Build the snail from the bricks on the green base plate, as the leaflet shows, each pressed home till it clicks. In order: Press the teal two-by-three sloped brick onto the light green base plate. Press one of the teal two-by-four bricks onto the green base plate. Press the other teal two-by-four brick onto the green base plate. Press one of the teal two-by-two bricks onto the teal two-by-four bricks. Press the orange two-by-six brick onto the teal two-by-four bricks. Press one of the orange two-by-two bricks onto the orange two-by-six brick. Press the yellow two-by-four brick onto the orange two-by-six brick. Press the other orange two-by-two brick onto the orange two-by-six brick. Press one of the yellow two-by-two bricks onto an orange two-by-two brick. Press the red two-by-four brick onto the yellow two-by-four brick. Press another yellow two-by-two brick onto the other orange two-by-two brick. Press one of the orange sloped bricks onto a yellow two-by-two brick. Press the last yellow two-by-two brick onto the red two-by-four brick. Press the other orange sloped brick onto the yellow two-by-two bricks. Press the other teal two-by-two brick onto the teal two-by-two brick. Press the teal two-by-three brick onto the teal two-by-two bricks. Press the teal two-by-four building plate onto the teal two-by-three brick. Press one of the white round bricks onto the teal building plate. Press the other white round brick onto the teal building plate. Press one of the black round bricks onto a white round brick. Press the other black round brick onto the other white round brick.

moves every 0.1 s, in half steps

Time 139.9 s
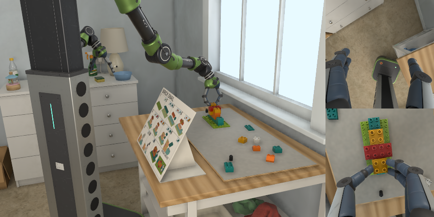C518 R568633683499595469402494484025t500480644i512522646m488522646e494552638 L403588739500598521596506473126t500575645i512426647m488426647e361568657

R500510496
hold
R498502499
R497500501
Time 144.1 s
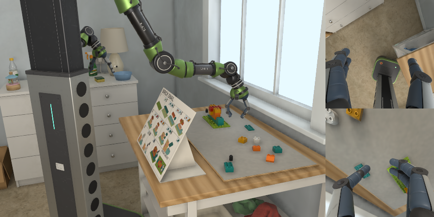C518 R591633632491600502405490528043t500469646i512530646m488529646e498558611 L402589737500598521596506474126t500575645i512426647m488426647e361568655

B472478522
B463470530
B457464535
B453461538
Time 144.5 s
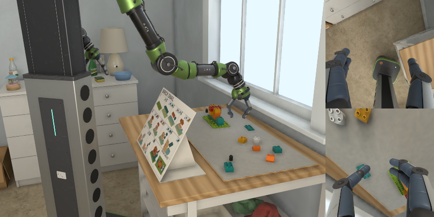C518 R593633628491600502402490519043t500469646i512530646m488529646e501559601 L395588715498598521598506483126t500575645i512426647m488426647e362568633

B453462538
B457465535
B464470530
B472477523
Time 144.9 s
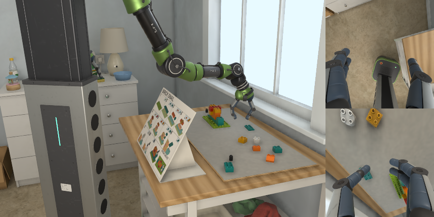C518 R596633625490600501401490510043t500469646i512530646m488529646e508558589 L391588693495598521600506493126t500575645i512426647m488426647e365568607

B482486515
hold
hold
hold
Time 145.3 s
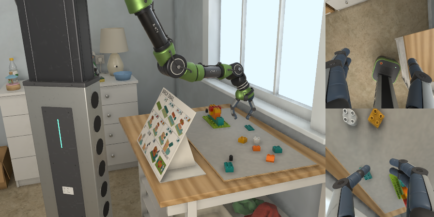C518 R596633625490600501401490508043t500469646i512530646m488529646e509558586 L389588689495598521600506494126t500575645i512426647m488426647e366568600

hold
hold
hold
hold
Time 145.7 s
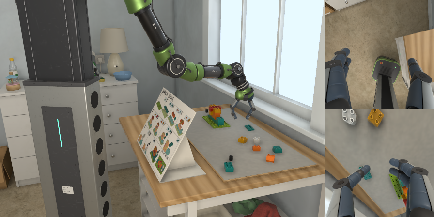C518 R596633625490600501401490508043t500469646i512530646m488529646e509558586 L390588689495598521600506494126t500575645i512426647m488426647e366568600

hold
hold
R500498480501502498500
R505500450503506499500
